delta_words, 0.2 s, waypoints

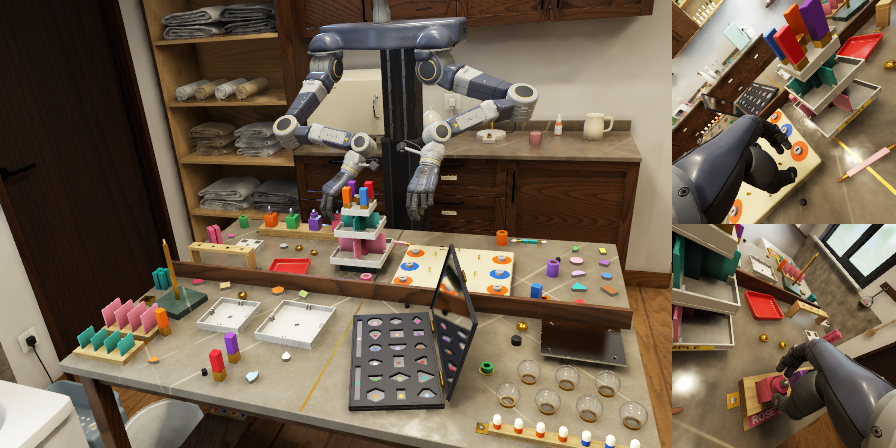R -56 668 1585, -6 100 -1, -86 -6 -51, 31, tips 13 24 124, 24 70 126, 6 70 126, -9 40 60, -21 39 54. L 184 620 1431, -1 100 -3, 51 3 86, 26, tips 15 -26 124, 23 -67 126, 6 -68 126, -10 -40 66, -21 -39 59. Base. Camera 752, -4 40 91, 100 9 0

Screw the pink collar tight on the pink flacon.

R left 1 down 1 away 1 ccw 27 open 3t502498500i500501499m500501500r499500504l500500502 L left 1 tipaway 0t500500501i500499500m500500500r500500500l501500500 B500500500
